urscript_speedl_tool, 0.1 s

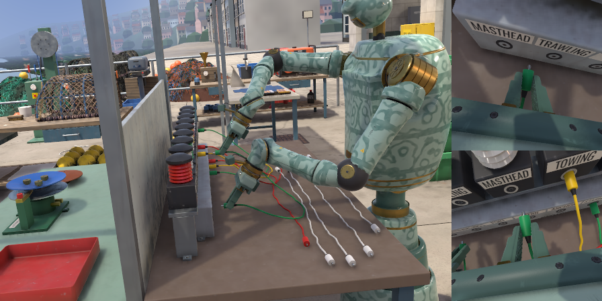R -42 404 1558, -57 82 -3, -5 0 100, 16. L -26 528 1338, -58 82 -1, -5 -2 100, 16. Base. Camera 593, -2 25 97, 100 7 0

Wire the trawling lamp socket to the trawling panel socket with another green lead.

speedl(in_tool([0.000, 0.000, 0.000, 0.00, 0.00, 0.00]), a=5) # right
rq_move(255) # right
speedl(in_tool([0.010, 0.036, 0.014, 0.00, 0.00, 0.00]), a=5) # left
rq_move(255) # left
set_base([0.000, 0.000, 0.00])
